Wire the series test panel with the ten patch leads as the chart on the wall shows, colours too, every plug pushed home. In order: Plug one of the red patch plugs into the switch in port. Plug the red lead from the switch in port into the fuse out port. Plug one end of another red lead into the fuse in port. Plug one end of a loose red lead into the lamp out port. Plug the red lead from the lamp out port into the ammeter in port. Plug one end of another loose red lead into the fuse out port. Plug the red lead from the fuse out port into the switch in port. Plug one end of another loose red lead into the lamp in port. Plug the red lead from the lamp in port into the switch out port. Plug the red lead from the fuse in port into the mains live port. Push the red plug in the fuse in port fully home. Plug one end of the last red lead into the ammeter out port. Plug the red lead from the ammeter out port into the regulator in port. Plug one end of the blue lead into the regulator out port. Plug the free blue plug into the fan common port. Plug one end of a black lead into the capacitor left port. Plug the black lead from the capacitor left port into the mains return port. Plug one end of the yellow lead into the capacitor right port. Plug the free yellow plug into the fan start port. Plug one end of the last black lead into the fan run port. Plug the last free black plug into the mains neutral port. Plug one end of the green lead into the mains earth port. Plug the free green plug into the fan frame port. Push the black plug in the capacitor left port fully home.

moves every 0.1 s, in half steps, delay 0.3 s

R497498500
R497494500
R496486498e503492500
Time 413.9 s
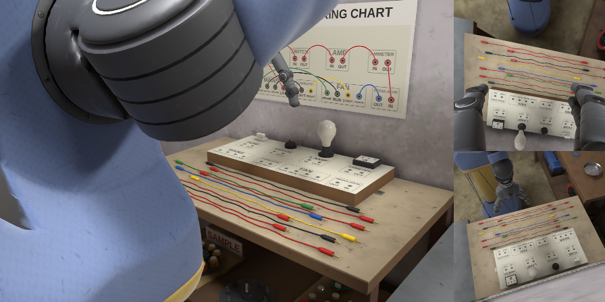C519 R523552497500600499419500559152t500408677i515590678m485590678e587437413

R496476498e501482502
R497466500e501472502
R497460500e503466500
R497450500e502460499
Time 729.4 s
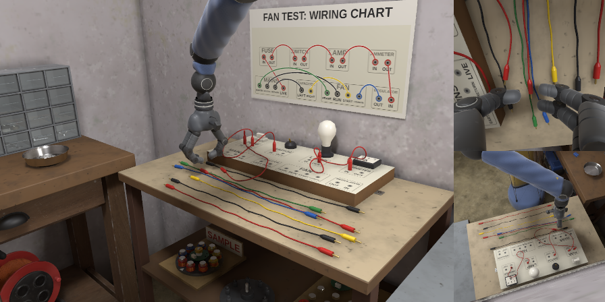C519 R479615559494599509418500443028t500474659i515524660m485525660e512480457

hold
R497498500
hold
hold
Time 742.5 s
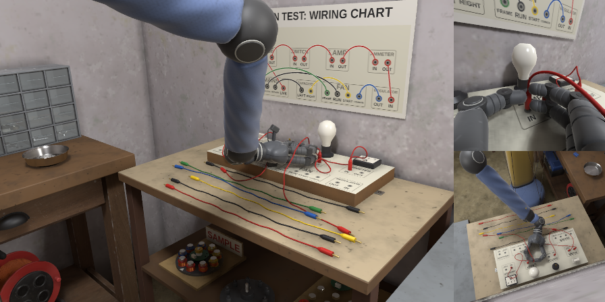C519 R566610556593514534535500406002t500485658i515508660m485511659e511508443

hold
hold
R497504500
R497510500
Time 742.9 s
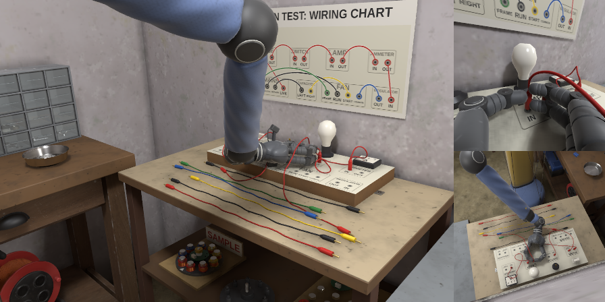C519 R566610556593514534535500406002t500485658i515508660m485511660e511508443

R497514500
R497516500
R497518500
R498512501
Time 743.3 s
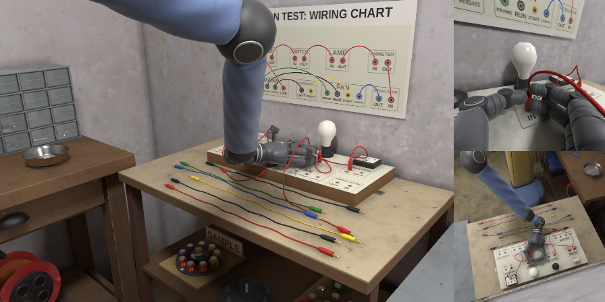C519 R566611556593513534535500406002t500485658i515508660m485511660e510509443

R499514498
R499512498
R499506498
R497500500
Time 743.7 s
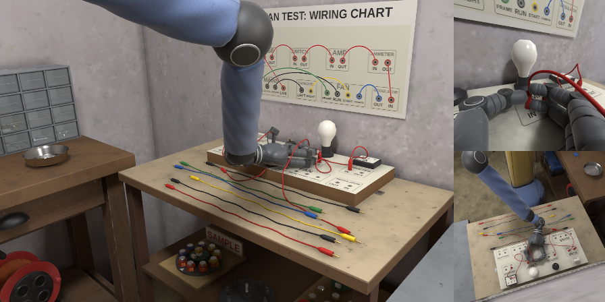C519 R566612556593514534535500406002t500485658i515508660m485511660e509510444

hold
R497500500
hold
hold
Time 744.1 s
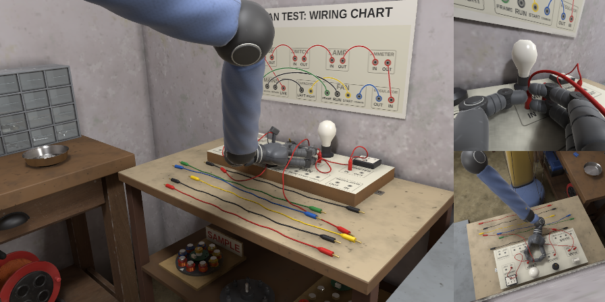C519 R566612556593514534535499406002t500485658i515508660m485511660e510510443

Rt500515491i500487492m500488493
Rt500507495i500496496m500495496
Rt500498499i500507499m500504499
Rt500495500i500510500m500507500
Rt500495501i500510501m500507501
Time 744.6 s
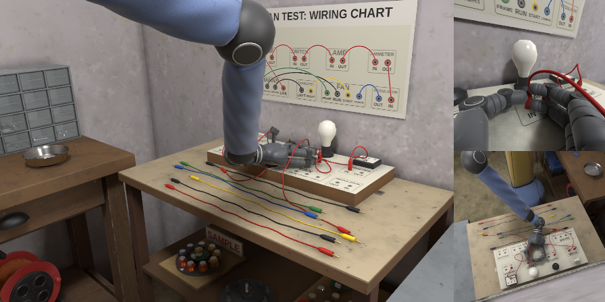C519 R566612556593514534535499406002t500485658i515508660m485511660e510510443

R499496498i500509501m500506501
Ri500507501m500505502
Rm500504502
Rt500501500
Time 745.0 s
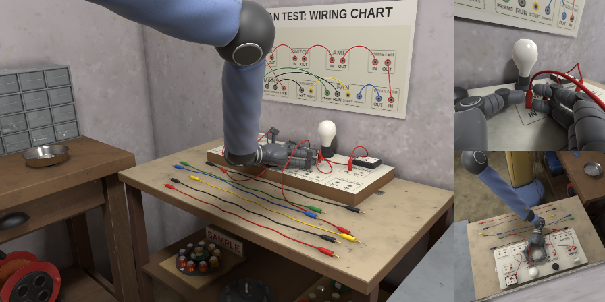C519 R566612557593514534535499406014t500480658i515517660m485517659e510510444

Rt500501500i500502501
Ri500501501
Ri500500501m500501500
hold
R495496497i500499501m500500499
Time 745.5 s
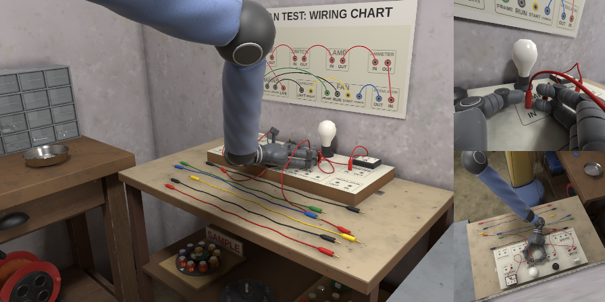C519 R566612557593514534535499406017t500481659i515520660m485520661e510510444

R485494494m500499500
R471488490m500499500
R456480485i500499500
R445472484500500506500m500499500e516476491
R434470487496500511500i500499499e521476475
R431464490493502519500t500493500i500505499m500506500e527490451
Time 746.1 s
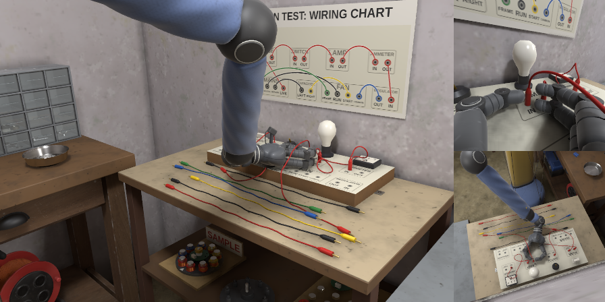C519 R562611555593514535535500406016t500481659i515520661m485519660e511506443

R431458493491502526500m500506500e529508426
R446448488502500524500
R464444476522496520500t500498500
R479448466541494518500i500501500e534444456
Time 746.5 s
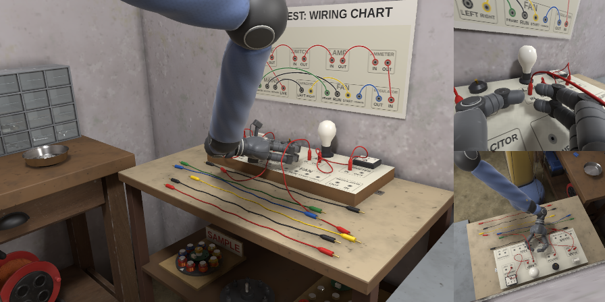C519 R548605552591526533535500406021t500478659i515521660m485521660e518502433

R487458459552494519500
R493468451556492523500
R498474447559492526500
R501480442560496531500e514472467
